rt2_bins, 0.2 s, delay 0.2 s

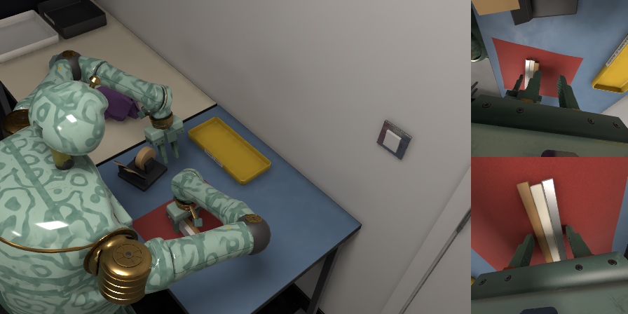R 386 6 29, 0 9 -100, -100 0 0, 57. L 439 158 169, 0 -24 -97, 100 0 0, 30. Base. Camera -96 -734 1282, 46 51 -73, 78 -63 5

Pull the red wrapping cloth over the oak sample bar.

0 121 125 133 128 128 128 129 103 115 113 134 128 130 192 128 128 128
